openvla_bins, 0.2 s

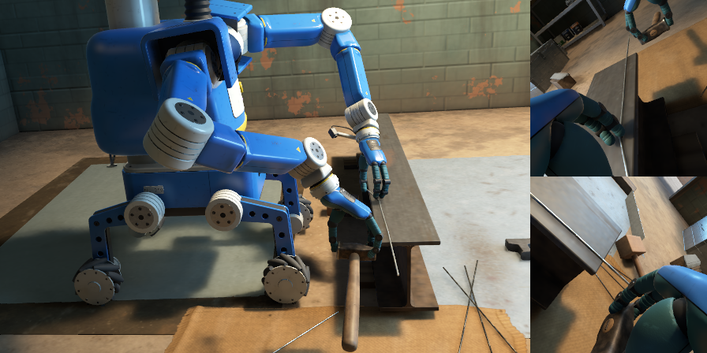R 187 154 1240, 0 97 25, 97 6 -22, 58, tips 14 11 125, 25 79 125, 0 89 126. L 284 38 1536, -2 98 19, -33 -19 93, 60, tips 15 -9 124, 22 -84 125, 4 -84 125. Base. Camera 784, -8 -94 -33

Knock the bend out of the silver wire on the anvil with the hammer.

128 128 128 128 128 128 115 128 128 128 128 128 128 128 128 128 128 131 130 132 132 130 160 128 128 128 128 128 128 128 128 128 128 128 128
